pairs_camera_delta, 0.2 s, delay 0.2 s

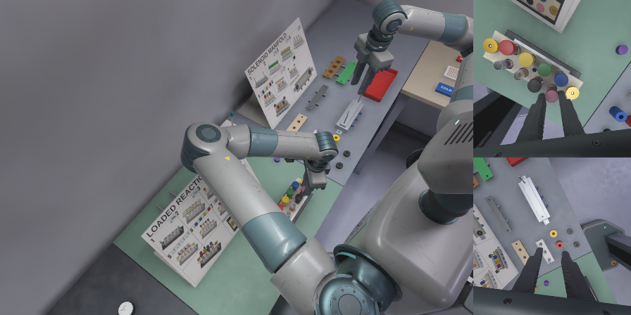R 417 -245 1059, 2 53 85, 32 80 -51, 36. L 242 107 1075, 1 53 85, -6 -85 53, 24. Base. Camera 1095, -1 -53 -85

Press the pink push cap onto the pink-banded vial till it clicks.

R: position x=+0 y=+0 z=-1 rotation rx=+0.0 ry=-0.1 rz=+0.0 | L: position x=-1 y=-4 z=-6 grip=-24 | base forward=+0 left=+0 turn_left=+0.0
